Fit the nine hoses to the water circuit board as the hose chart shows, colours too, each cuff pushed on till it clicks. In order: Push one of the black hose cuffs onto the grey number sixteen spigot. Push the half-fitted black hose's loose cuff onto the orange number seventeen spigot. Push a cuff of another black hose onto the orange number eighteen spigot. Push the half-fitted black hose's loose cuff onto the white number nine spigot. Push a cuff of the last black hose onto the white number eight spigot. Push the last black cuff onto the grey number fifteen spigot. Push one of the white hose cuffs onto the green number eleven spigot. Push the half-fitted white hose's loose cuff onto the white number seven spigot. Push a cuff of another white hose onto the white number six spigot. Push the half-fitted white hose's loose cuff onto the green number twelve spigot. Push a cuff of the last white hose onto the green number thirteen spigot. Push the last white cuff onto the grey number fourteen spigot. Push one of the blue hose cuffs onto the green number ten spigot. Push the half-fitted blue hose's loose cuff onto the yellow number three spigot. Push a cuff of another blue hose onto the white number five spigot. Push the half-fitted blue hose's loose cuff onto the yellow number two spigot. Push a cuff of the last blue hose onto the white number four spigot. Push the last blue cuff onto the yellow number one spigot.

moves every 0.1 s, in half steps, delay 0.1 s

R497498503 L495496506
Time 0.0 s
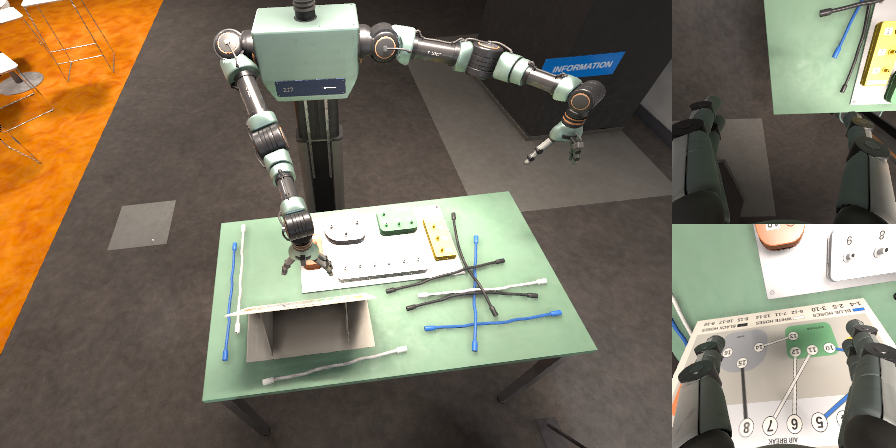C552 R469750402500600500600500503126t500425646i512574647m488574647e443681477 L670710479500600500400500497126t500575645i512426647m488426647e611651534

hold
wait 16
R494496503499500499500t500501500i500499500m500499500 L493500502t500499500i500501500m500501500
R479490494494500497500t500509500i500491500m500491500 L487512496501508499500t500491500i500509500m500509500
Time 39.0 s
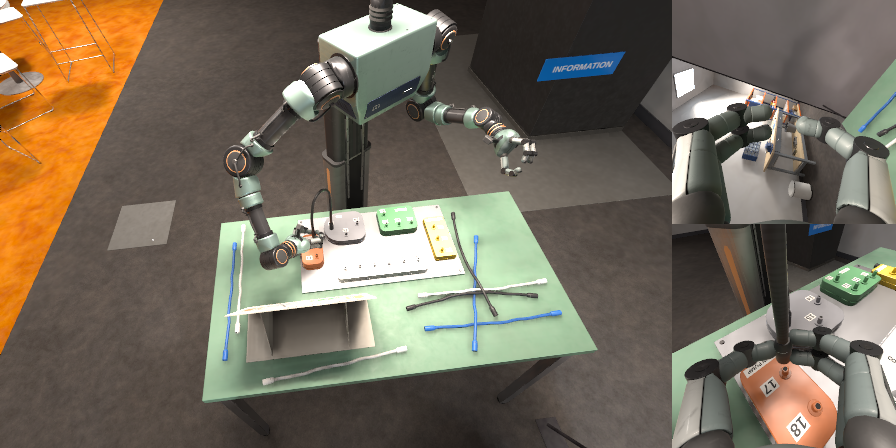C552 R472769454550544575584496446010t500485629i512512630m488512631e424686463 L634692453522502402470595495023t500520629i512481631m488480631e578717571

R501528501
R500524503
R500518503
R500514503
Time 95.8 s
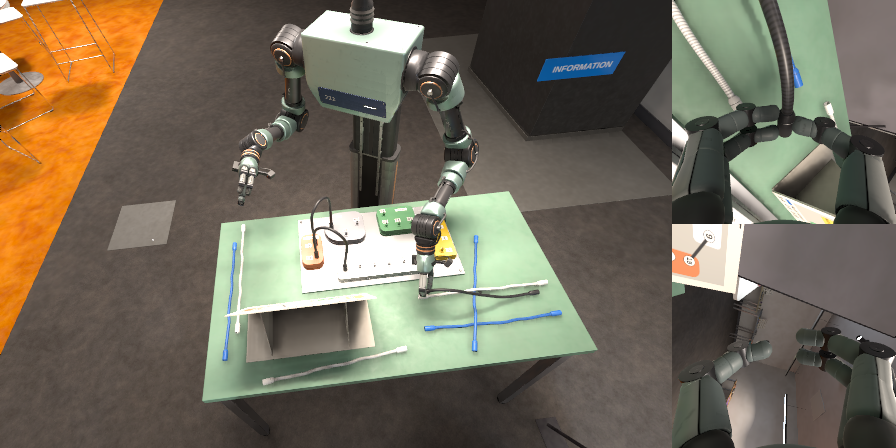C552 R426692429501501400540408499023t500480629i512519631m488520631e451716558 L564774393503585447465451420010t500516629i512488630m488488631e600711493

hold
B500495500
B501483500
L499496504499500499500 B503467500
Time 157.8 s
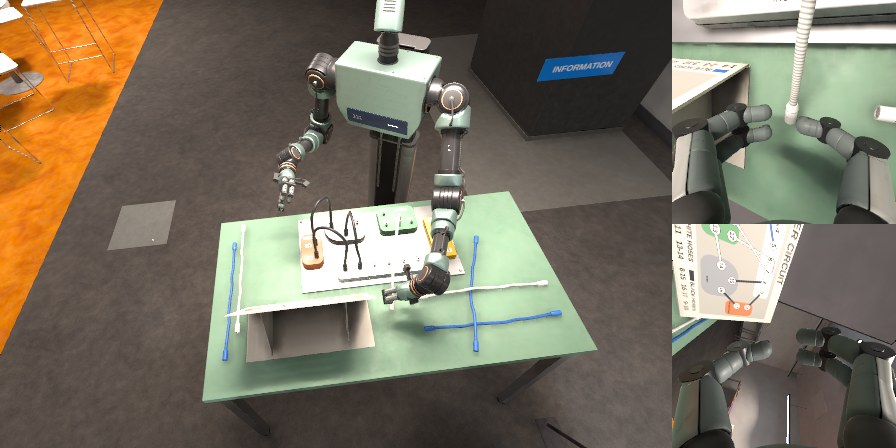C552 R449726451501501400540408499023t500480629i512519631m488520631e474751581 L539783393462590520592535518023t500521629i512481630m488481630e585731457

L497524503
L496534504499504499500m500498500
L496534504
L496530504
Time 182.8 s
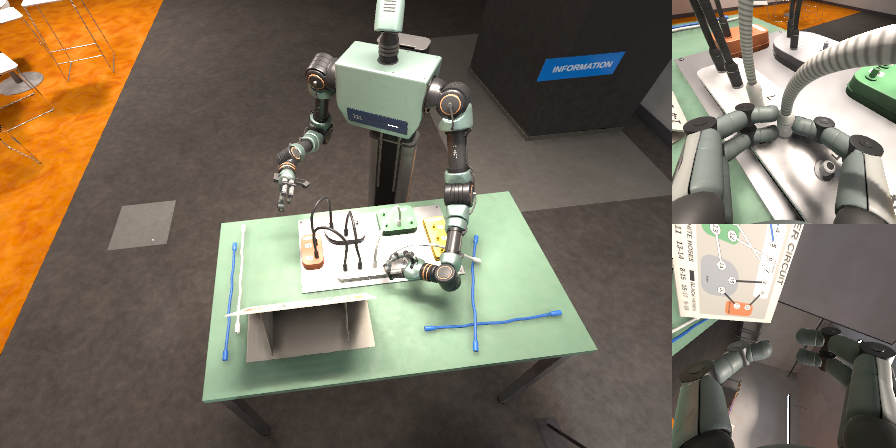C552 R449726451501501400540408499023t500480629i512519631m488520631e474751581 L538783430427542554560502580010t500515630i512488629m488488631e601742474

hold
Lt500488493i500508496m500510495
Lt500496498i500503499m500504498
Lt500501500i500499500m500499500
Lt500502500i500498500m500498500
Lt500504500i500497500m500496500
Lt500504500i500496499m500495500
Lt500504500i500496500m500494500
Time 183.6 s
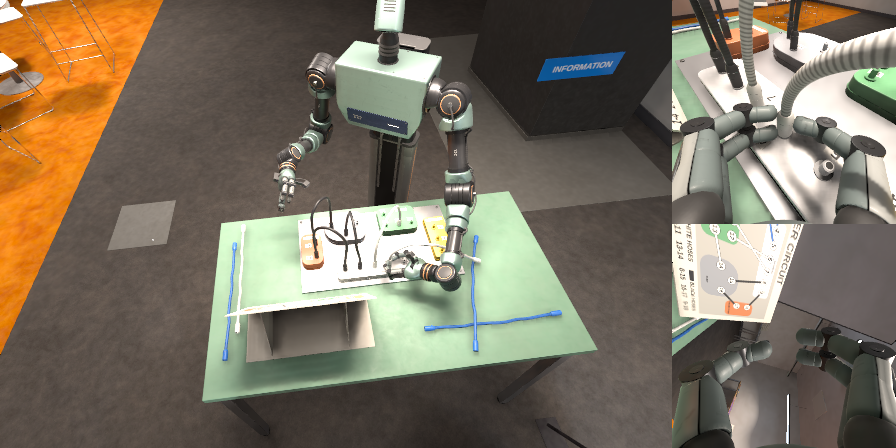C552 R449726451501501400540408499023t500480629i512519631m488520631e474751581 L538782430427541554560502580015t500518630i512485630m488486631e601742474

Lt500502500m500496500
Li500498501
L500498503
Lt500499500
hold
L501498501
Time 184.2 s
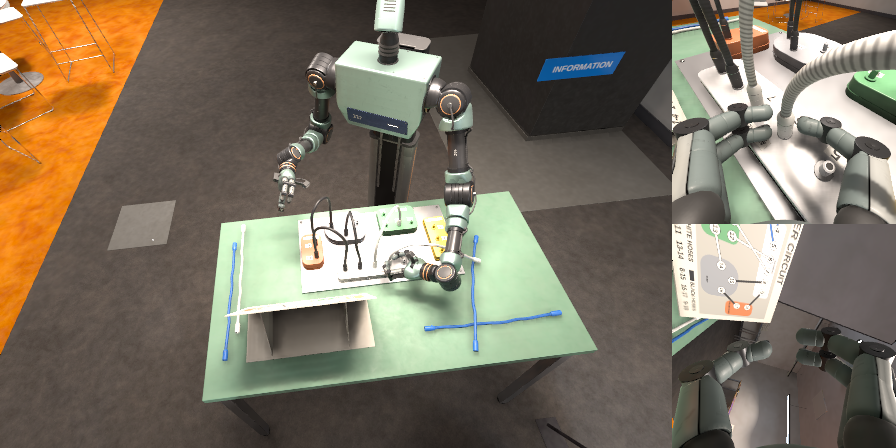C552 R449726451501501400540408499023t500480629i512519631m488520631e474751581 L538782430427541554560502580022t500521630i512481630m488481631e601742474

L510494495
L521490486
L534486477
L546482471
L564480466500498494500
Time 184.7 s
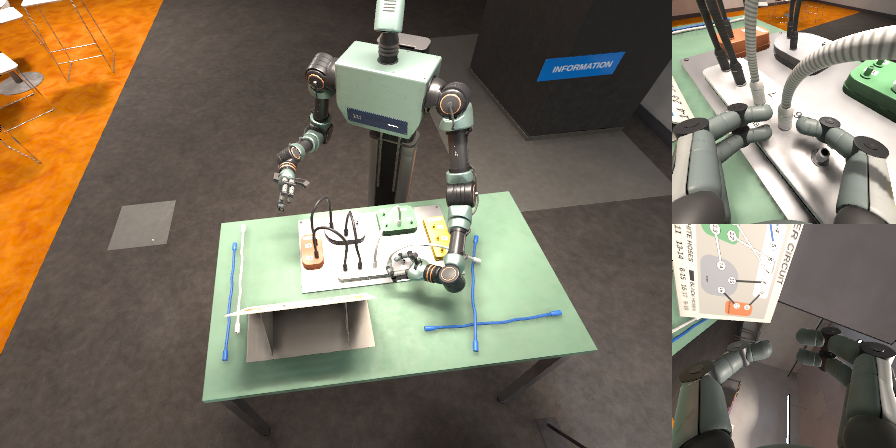C552 R449726451501501400540408499023t500480629i512519631m488520631e474751581 L541781427427541554560502580022t500520630i512481630m488481631e603740471

L582480461498496487500
L592480460495496482500
L593480461494494480500
L588478461492492482500
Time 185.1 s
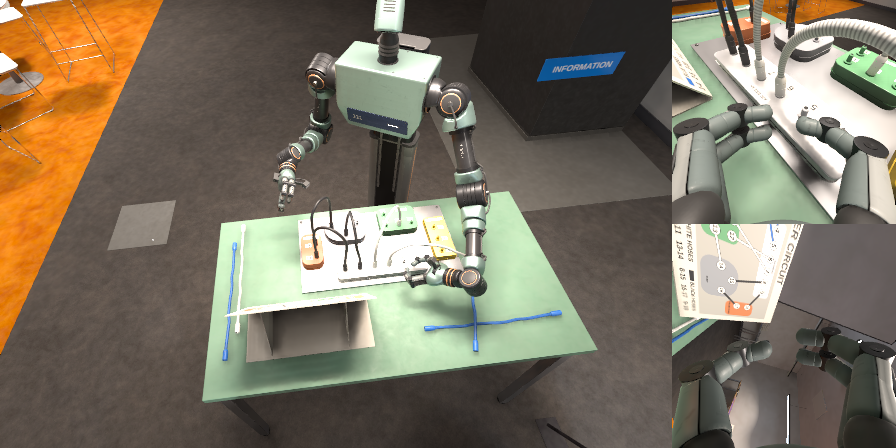C552 R449726451501501400540408499023t500480629i512519631m488520631e474751581 L557778419429547552558499581022t500520630i512481630m488481631e611735466

L588474461492492482500
L586472460489492482500
L585470461489492482500
L578470466488492483500
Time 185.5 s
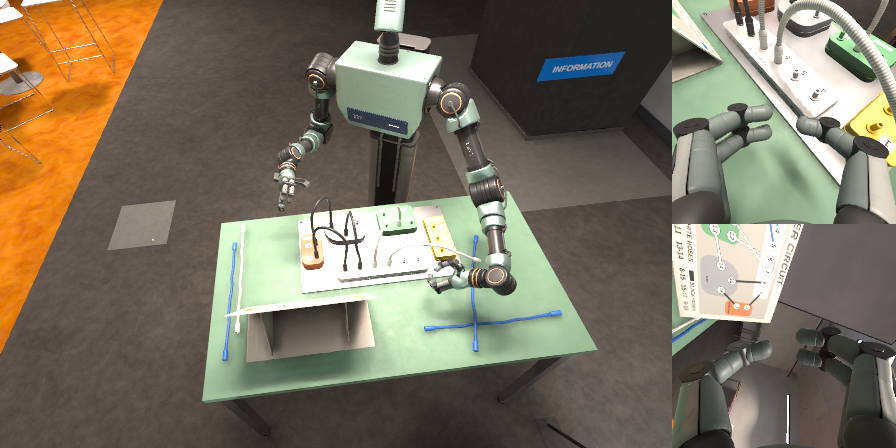C552 R449726451501501400540408499023t500480629i512519631m488520631e474751581 L575773410433559545553497584022t500520630i512481630m488481631e620728463

L570472469489492485500
L553476478491492489500
L538482483494494492500
L521488492
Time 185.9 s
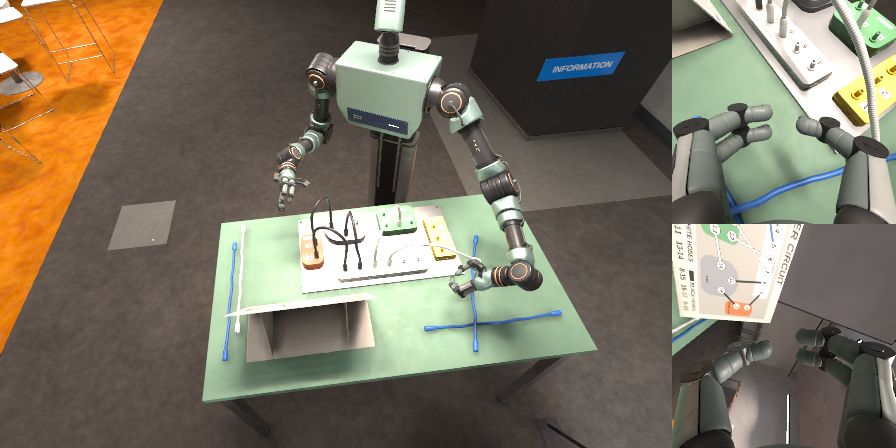C552 R449726451501501400540408499023t500480629i512519631m488520631e474751581 L589768403437569536548498588022t500520630i512481630m488481631e628722461

hold
hold
hold
hold
hold
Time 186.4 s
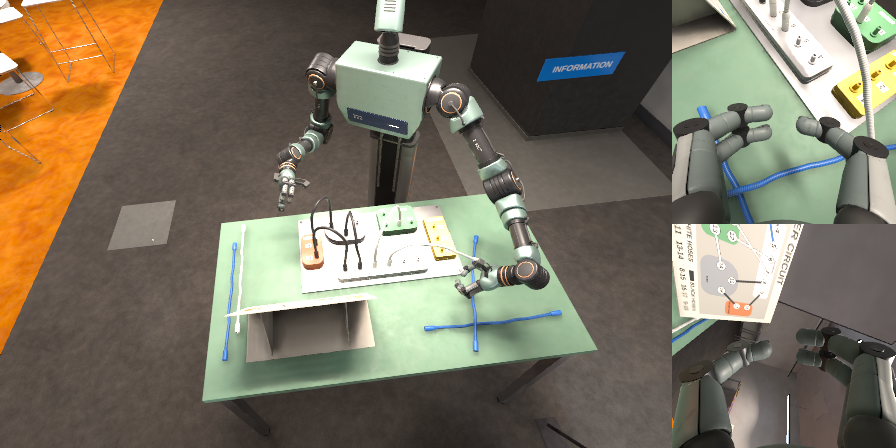C552 R449726451501501400540408499023t500480629i512519631m488520631e474751581 L592767402438570535547498588022t500520630i512481630m488481631e629720461

L497498503
hold
L497498503
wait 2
B500499501
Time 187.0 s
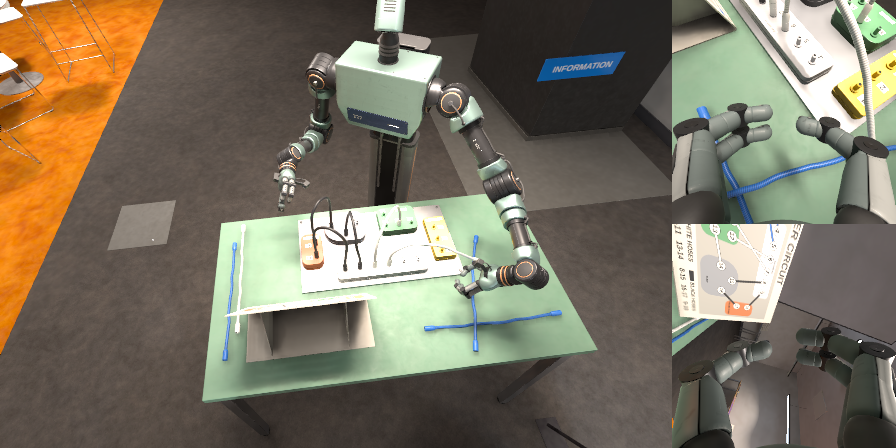C552 R449726451501501400540408499023t500480629i512519631m488520631e474751581 L592767402438570535547498588022t500520630i512481630m488481631e629721461

B498492510
B494479527
B491464545
L495492512499500499500 B489452559
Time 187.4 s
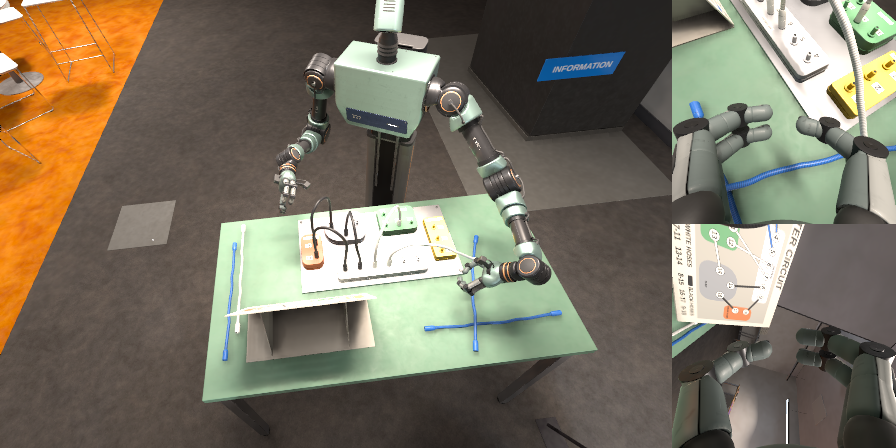C552 R451726449506501400540408501023t500480629i512519631m488520631e470750581 L596768407436570532543498590022t500520630i512481630m488481631e629721466

L493490510 B488446565
B488448564
B490456555
B493470539
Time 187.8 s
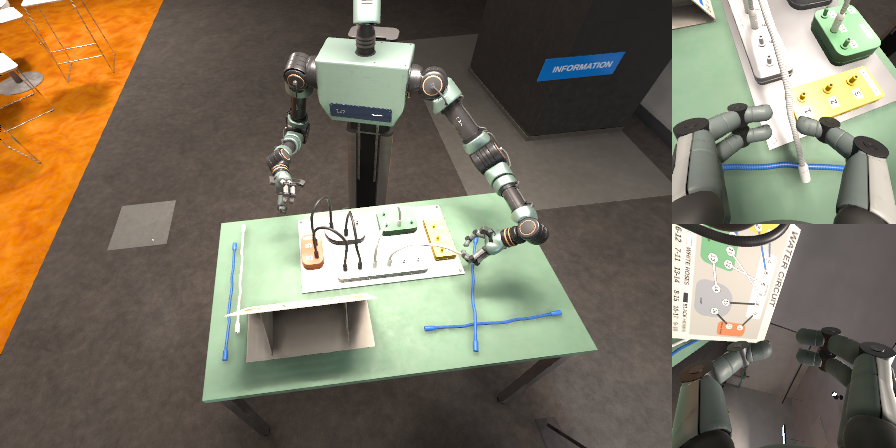C552 R452726449523501403539408509023t500480629i512519631m488520631e449750581 L602766433432571520526498596022t500520630i512481630m488481631e626721495

B496485520
hold
hold
hold
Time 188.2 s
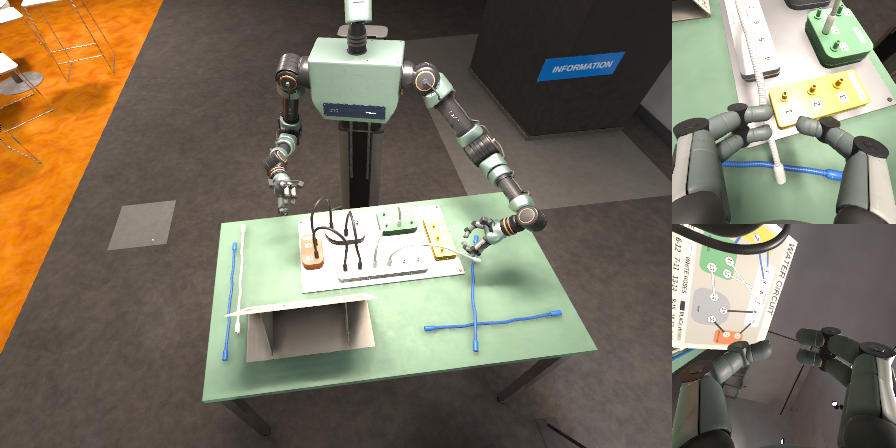C552 R453726447528501404538408510023t500480629i512519631m488520631e442751579 L604767439431571516521498598022t500520630i512481630m488481631e623721506

hold
hold
hold
hold
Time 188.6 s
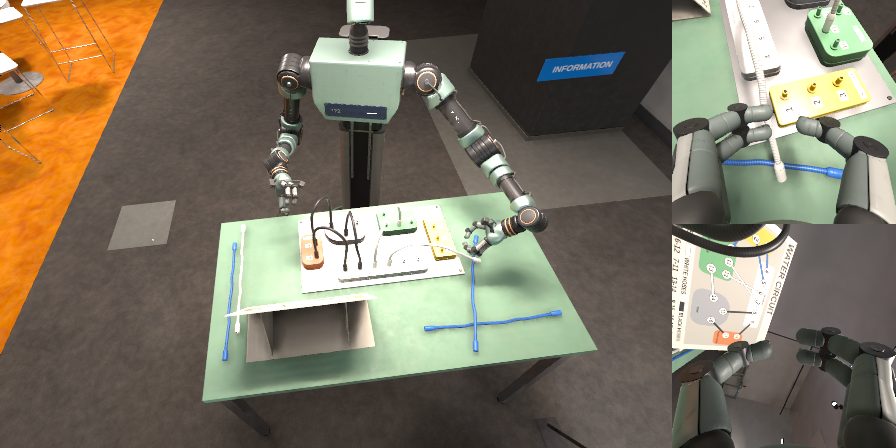C552 R454726447528501404538408510023t500480629i512519631m488520631e442751579 L604767439431571516521498598022t500520630i512481630m488481631e624721506

hold
L510506498498498493500t500502500i500497500m500498500
L520512496497498486500
L528520496495496479500
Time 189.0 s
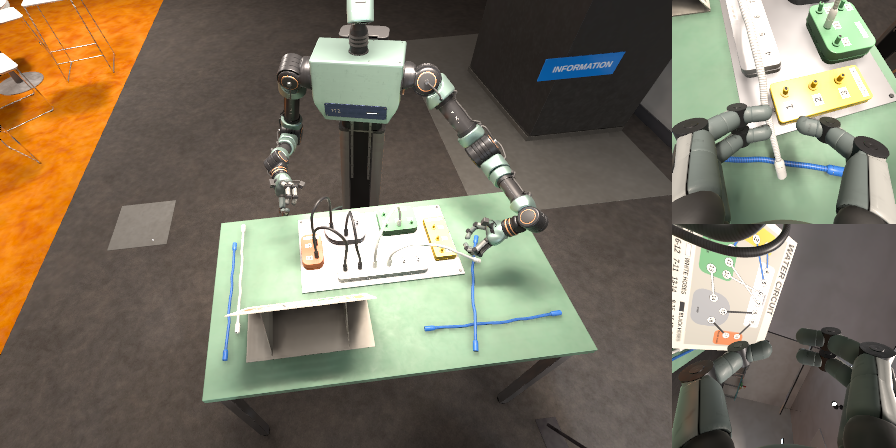C552 R454726447528501404539408510023t500480629i512519631m488520631e442751579 L606768438433573515520498598024t500521630i512480630m488480631e624721506

L532526494493496475500
L538534494493494472500
L538538494493494469500
L537538496495496470500
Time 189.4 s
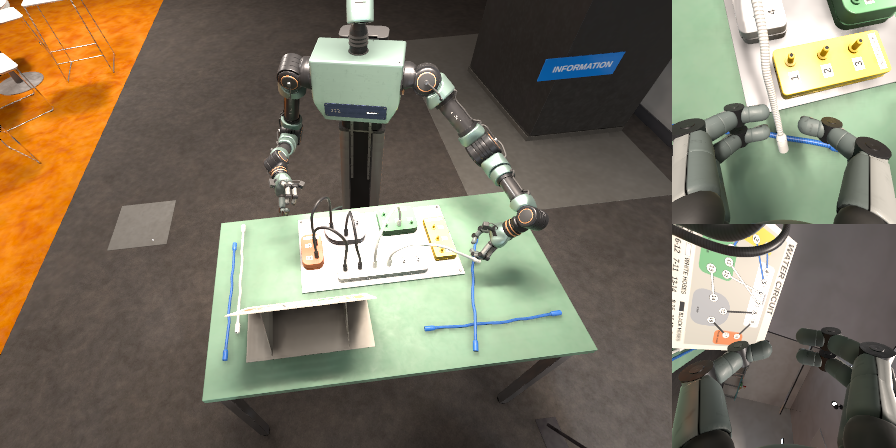C552 R454726447528501404538408510023t500480629i512519631m488520631e442751579 L614775437446584510517499599026t500522630i512478631m488479631e625721508

L530534497495498473500
L523528499495498479500
L516518501495498485500
L510508501497498492500
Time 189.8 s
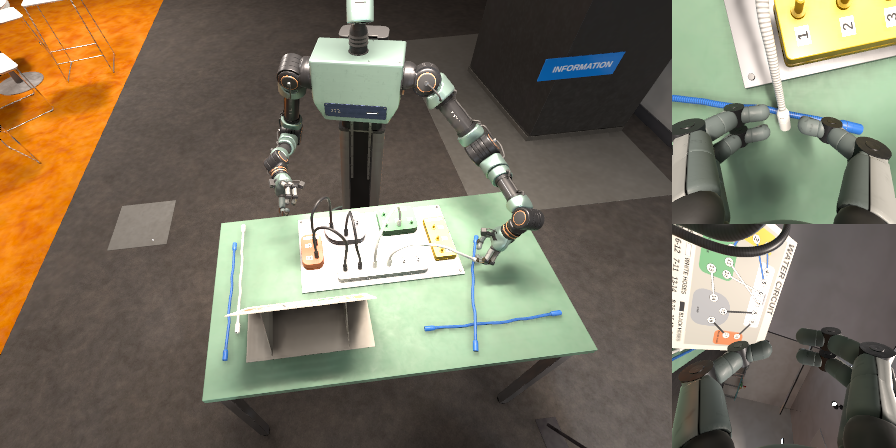C552 R454726447528501404538408510023t500480629i512519631m488520631e442751579 L620782436461592506515500599026t500522630i512478631m488479631e625722509

hold
hold
hold
L497510503502492491500
L494524503506484484500
